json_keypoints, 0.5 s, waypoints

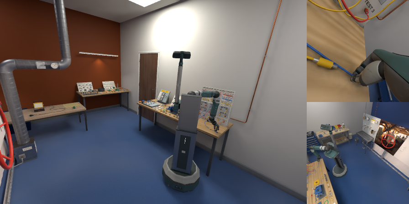R 239 -425 796, -12 -6 -99, 54 -84 -2, 0, tips 15 40 125, 17 55 127, 6 44 71. Base. Camera -1689 20 1711, 92 27 -28, 29 -95 5
{"arm": {"points": [253.8, -418.1, 914.8, 233.5, -416.8, 796.1, 244.2, -433.6, 795.8], "thumb": [15.5, 39.7, 125.0], "index": [16.6, 55.0, 126.6], "middle": [6.5, 44.1, 70.6]}, "base": [0.0, 0.0, 0.000]}

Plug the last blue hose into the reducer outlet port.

{"arm": {"points": [253.9, -418.1, 920.6, 233.5, -416.5, 802.0, 244.2, -433.4, 801.6], "thumb": [17.0, 60.3, 117.0], "index": [20.1, 33.1, 117.4], "middle": [6.5, 44.2, 64.7]}, "base": [-0.1, 0.0, 0.000]}
